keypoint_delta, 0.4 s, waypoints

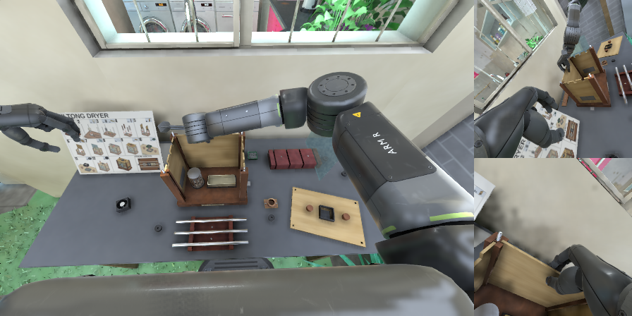R -109 483 441, -1 99 13, 5 -13 99, 0, tips 15 39 125, 24 54 126, 6 56 125, -10 43 56, -22 42 51. L -458 341 298, 16 98 12, -78 20 -59, 40, tips 15 -19 124, 24 -74 126, 6 -74 125, -10 -40 66, -22 -39 60. Base. Head -2 54. Camera 713, 0 81 59, 100 0 0

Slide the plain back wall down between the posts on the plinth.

R500504500499500495499499504t500499500i500501500m500501500r500500500l500500500 L500500500504499502497501497t500500500i500500500m500500500r500500500l500500500 B500500500 E500500
